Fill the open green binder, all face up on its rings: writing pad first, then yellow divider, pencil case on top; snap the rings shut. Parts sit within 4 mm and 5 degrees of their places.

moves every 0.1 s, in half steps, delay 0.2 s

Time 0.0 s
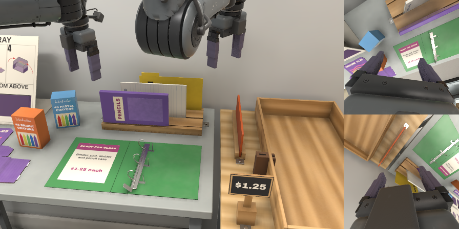C530 R538585473499600502427501432094e500536390 L439594474503600501575499434094e386535406

hold
B501495504
B504483513
B508468524
B512456532
B513452535
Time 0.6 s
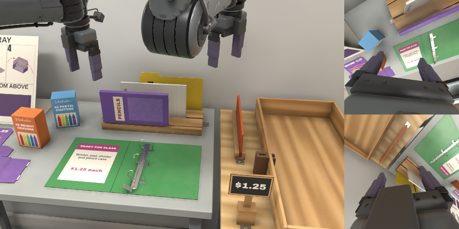C530 R541585478499600502430501429094e507536393 L442595475503600501578499437094e393535405

B511457533
B508468525
B504483513
hold
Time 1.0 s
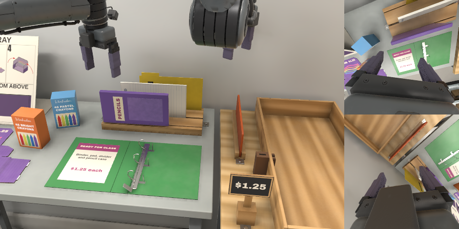C530 R551584491499600502437501422094e524536403 L453594479503600502584498445094e409535404

hold
hold
hold
hold
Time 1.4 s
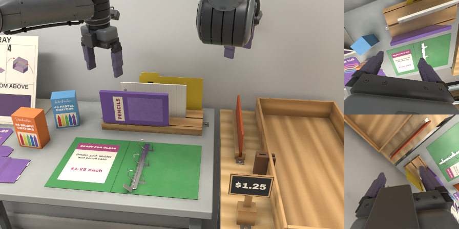C530 R550585491498600502437501422094e525536404 L452595478502600501584499445094e410535404

hold
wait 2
Le491502491
hold
Le491502489
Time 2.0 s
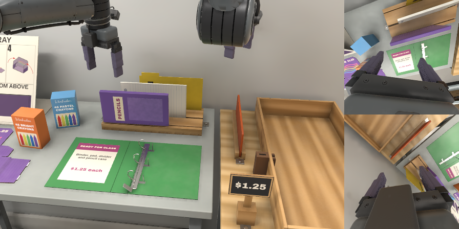C530 R550585491498600502437501422094e525536404 L453594479503600501584499445094e409535403

hold
Re492500503
hold
Re487500506
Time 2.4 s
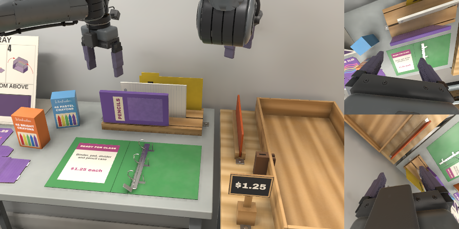C530 R550585491498600502437501422094e525536404 L453595478502600501584499445094e408536402

hold
Re487498510
hold
R498500500500498500460e489498511 L500502500500502500486
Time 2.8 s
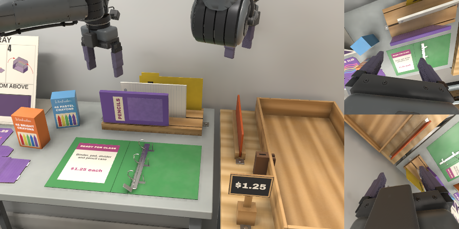C530 R550585491499600502437501422094e522536405 L453594478503600501584499445094e408536401

R496500500500494500460 L502504496500504498500
R492502503502486502460 L505508489502506496500
R486504502502474504500 L508514483504512496500
R480504502502466504500 L509520477503516494500
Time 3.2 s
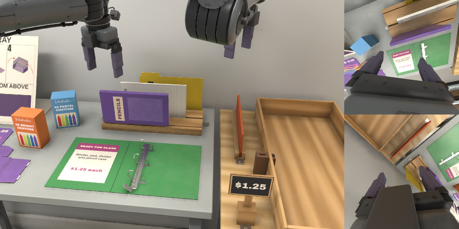C530 R549585492498600503442501419094e520536407 L453595477504600502582498443094e409536400

R478504503504460504460 L511522475505518491500
R476504503506456503470 L515524472505520491500
R474504503506456503500 L514526468505522491500
R474504505506456503500 L513526470505522489500
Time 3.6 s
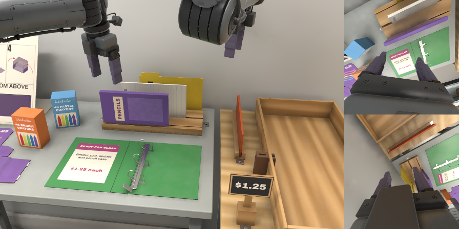C530 R545586492494600505468503405041e516535408 L456600472510599504573495432080e412536390

R474504505506456503500 L513528472505522489500e515494456
R474504503506456503500 L513528472505522491500
R474504503506456503500 L511528473505522491500
R474504505508456501500 L513530472505520491500e512494468
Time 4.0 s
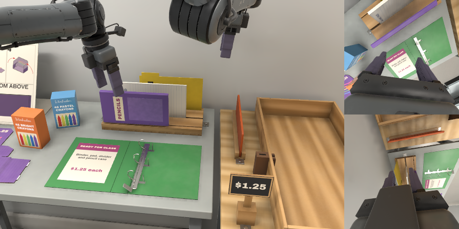C530 R539587493490599507502508400040e513535409 L458606465518598505560493420080e415535381

R474504505508456501500 L513530472505520491500e503496475
R474504503508456503500 L513528474505522489500e500498482
R474504503508456503500 L511528475505522489500e498498486
R474504505510456501500 L511528475505520491500e493500491
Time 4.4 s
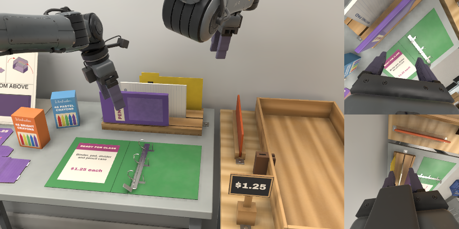C530 R533588494485598509535514408040e510534410 L461613459526596505545492411080e417534375

R476504505510456501500 L513530474505520491500e493500495
R474506503510456501500 L513530476503522490500e500500498
R474506503510458501500 L513528476505522489500
R474506503510456501500 L511530477505522489500
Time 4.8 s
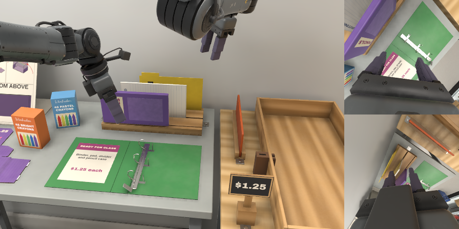C530 R528588495482598511561520423040e508533412 L464619454532595504531493405080e416534374

R474506503510456503500 L511532475503522492500
R474506505510458503500 L512530479505520491500
R476506505512458501500 L510530479505520489500
R476508503512456501500 L509532477505522489500
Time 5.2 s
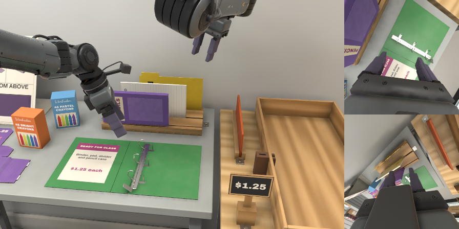C530 R522590496476596512584527453040e507533414 L467626448540591500513495401080e415534375

R476508501512456501500e502500498 L511532477505522491500
R474508503512458501500e499500494 L510530479505520491500
R474510501512458501500e502502496 L510528481503518492500
R476508505514458500500e508502501 L506522483501514494500
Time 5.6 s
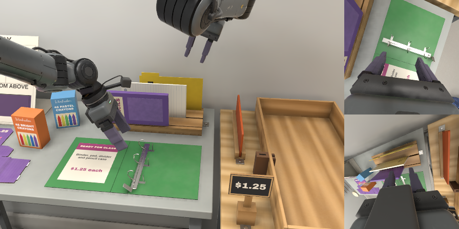C530 R516592496472595512595530487040e508533413 L469633443547588497496498400080e414535378

R478508505514458500500e508502501 L505514491502510496500
R476510503514456500500e508502501 L501508494502506498500
R476510503514456500500
R476510503514458500500
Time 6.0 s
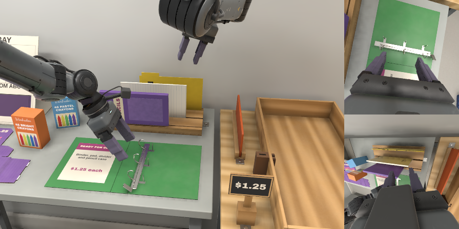C530 R511594497467594512593529522040e510533413 L470637441550587494488500401080e413535381

R478512503516458500500
R478514501516458502500
R480514502514458502500
R480512504514458500500
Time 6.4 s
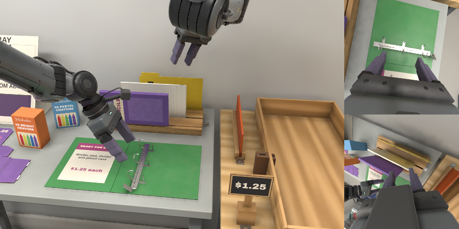C530 R506596497464593512582525551040e517534414 L470637441550587494487500401080e413535381

R480514502516458500500
R480516500516458502500
R480516500516460502500
R482516502516460502500
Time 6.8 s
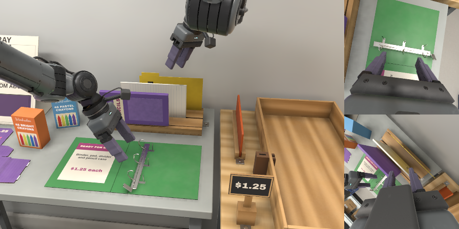C530 R501600498459591510558517580040e523534415 L470637441550587494487500401080e413535381

R484516500514462500500
R488514501514466500500
R490512501512472503500
R492512501510476501500
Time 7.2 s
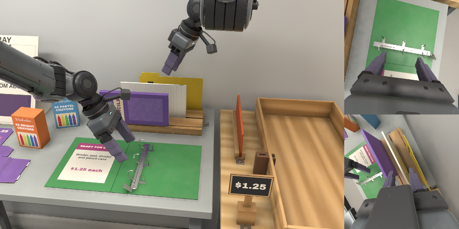C530 R497603498456589508532507594040e528533417 L470637441550587494487500401080e413535381

R494510501508480501500
R496508500506484501500 L500500500
R498506498504486500500
R496504500504492500500
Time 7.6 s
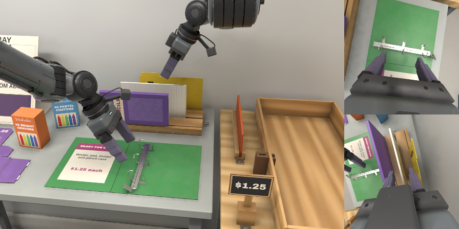C530 R496606498454588506516501599040e531532419 L470637441549587494487500401080e413535381

hold
hold
hold
R492506499
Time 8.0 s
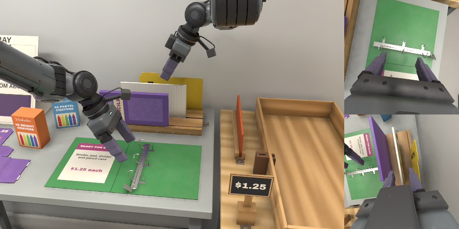C530 R496606498454588506513500599040e531532420 L470637441549587494487500401080e413535381

R479512496
R461520496
R451526498500498500493
R448532500
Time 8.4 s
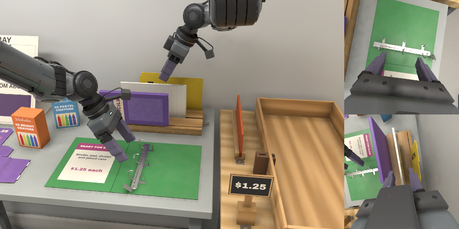C530 R491609498454588506513500599040e530532419 L470637441550587494487500401080e413535381

R452534506500500500500
R460534505
R470530503
R482522502500500500494
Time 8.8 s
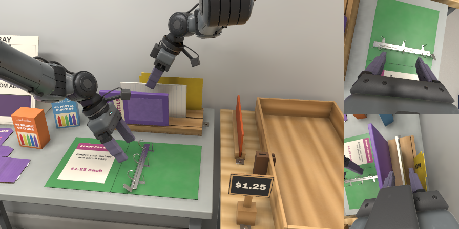C530 R482615499453588505512500599036e526531422 L470637441549587494487500401080e413535381

R492512501
R496506500500500500493
R498504500
R498502500500502500493
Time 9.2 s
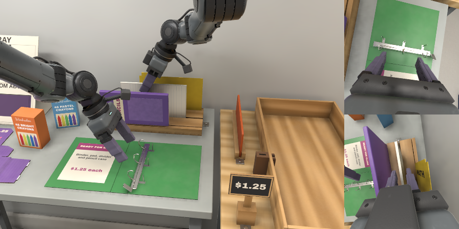C530 R478620499453588505512500599021e524531424 L470637441549587494487500401080e413535381

hold
R500500500500500500495
hold
R500498500500500500497
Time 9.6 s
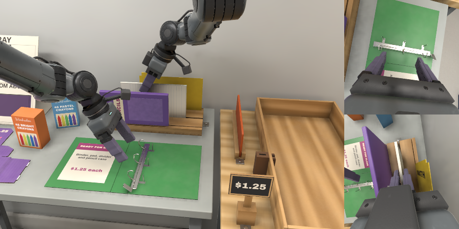C530 R478620499453588506513500599010e524531424 L470637441549587494487500401080e413535381

R500490500e495504491
R502480500500500500497e494504487
R500462500500500500497
R500444500500500500497
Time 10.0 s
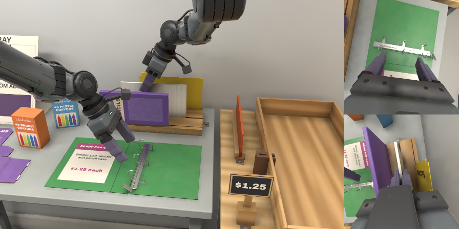C530 R478618499453588506513500599010e523531423 L470637441550587494487500401080e413535381

R500430500498504504497
R504422498495508507497
R511418493491512509497
R517418490491516513497e492498503
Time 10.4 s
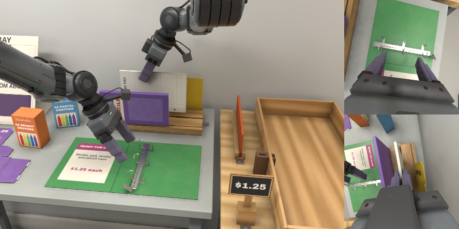C530 R478603499452587506516502599010e521533419 L470637441550587494487500401080e413535381

R522430495493516513497e566494512
R521450490491512511497e617488517
R522462481489508509500e600486510
R518466482491508509500e575486503
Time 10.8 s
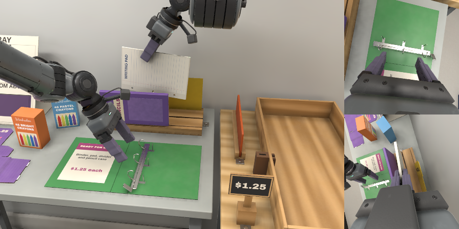C530 R483588497445583507527509596010e533532420 L470637441550587494487500401080e413535381

R516464486493510509500e566486498
R534450480489516513497e579480487
R551436470486522518497e593476471
R564436460484524520500e602470456
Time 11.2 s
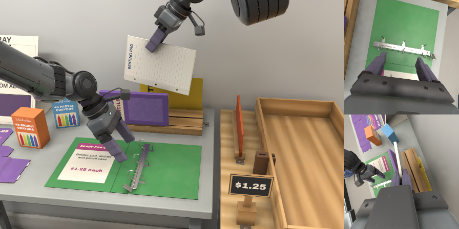C530 R488579493439579507534518592010e549528419 L470637441549587494487500401080e413535381

R569442456482526522500e604462446
R571452453482526522500e603452436
R571464451484524522500e600442428
R568478448484526522500e589434421
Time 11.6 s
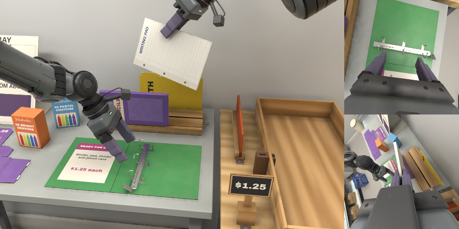C530 R500567485431571510546533582010e572520407 L470637441550587494487500401080e413535381

R564490444484526520500e565444416
R556506441484524520500
R545524440484524520500
R531542442484526520500
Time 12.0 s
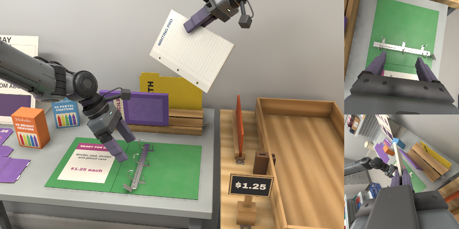C530 R515563472423561516554550567010e586508388 L470637441550587494487500401080e413535381

R519556441484526520500
R507566443484526520500
R496576446484526520500
R485584453484526520500
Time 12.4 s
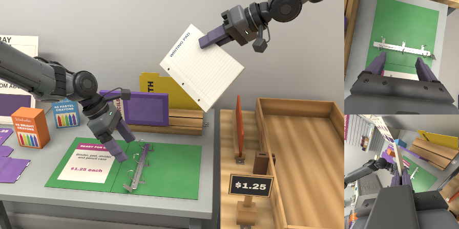C530 R521575458418550527556568547010e582509372 L470637441550587494487500401080e413535381

R477586458484524518500
R474588463484524518500
R472590469484526520500
R473588477484526520500
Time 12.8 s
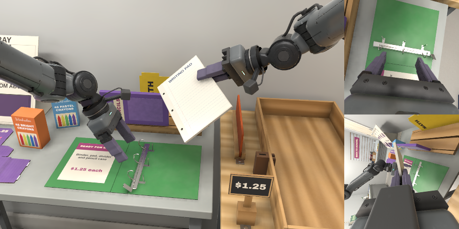C530 R517594448417541537552581527010e571516365 L470637441549587494487500401080e413535381

R474586481484524518500
R478580486484524518500
R485574490486522518500
R491560495487518514500
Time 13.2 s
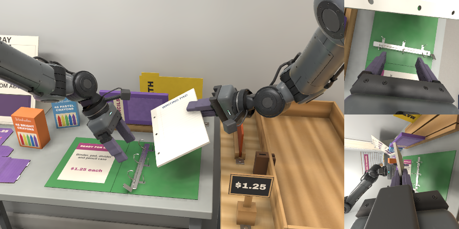C530 R512611444419534548544589510010e559525370 L470637441549587494487500401080e413535381

R496544498489514509500
R498534498493510507500
R500530500495506507500
R502524502
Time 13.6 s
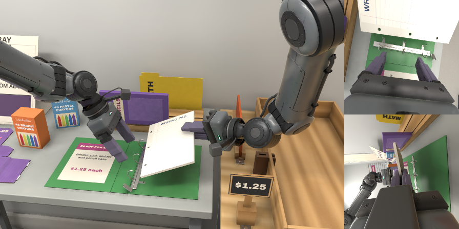C530 R510624443423531556535594497010e554530379 L470637441549587494487500401080e413535381

R502516502
R500512498
R500508498
R500504502
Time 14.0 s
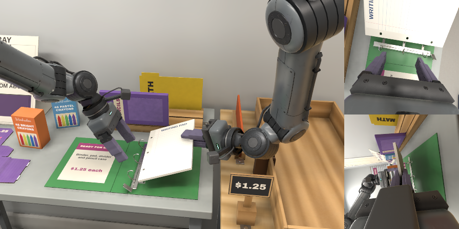C530 R510628443423530556533594496010e552531387 L470637441549587494487500401080e413535381

R500502500
hold
R500500500
hold
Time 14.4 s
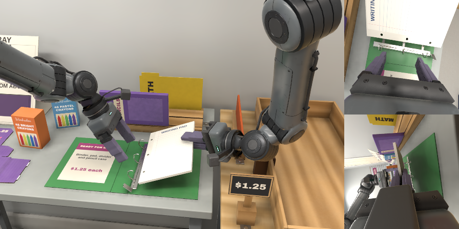C530 R510629443423530556533594495010e552532389 L470637441549587494487500401080e413535381

hold
R500500500498502502500
R500502500498504502500
R498504502498504502500
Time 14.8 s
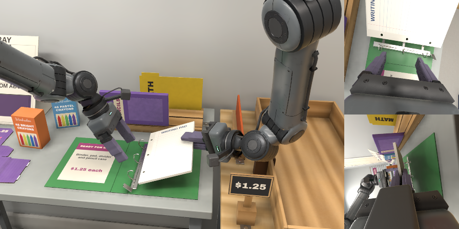C530 R510629443423530557533594495010e552532389 L470637441550587494487500401080e413535381

R498508502498504502500
R498510502
R498514500
R500516500
